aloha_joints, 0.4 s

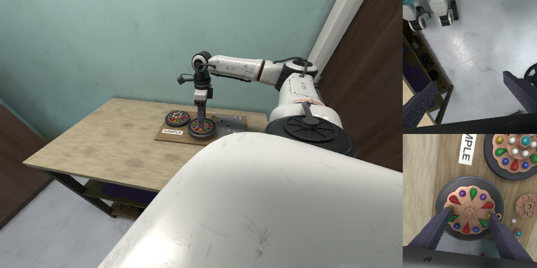R joints 80 91 -78 97 -90 92 -15, 365 -537 86, 0 0 -100, 37 -93 0, 75. L joints -23 147 49 66 136 -115 23, 417 308 455, 0 0 -100, 0 100 0, 128. Torso joints 329. Base. Head -61 43. Camera 110 -72 483, 36 -64 -68, -87 -49 0
[-0.403, 2.559, 0.854, 1.156, 2.376, -2.008, 0.402, 1.00, 1.388, 1.585, -1.354, 1.698, -1.563, 1.607, -0.267, 0.58, 0.329, 0.000, 0.000, 0.000, -1.063, 0.749]

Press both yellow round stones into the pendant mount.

[-0.403, 2.559, 0.854, 1.157, 2.376, -2.008, 0.402, 1.00, 1.361, 1.586, -1.372, 1.700, -1.568, 1.562, -0.242, 0.58, 0.329, 0.000, 0.000, 0.000, -1.063, 0.749]
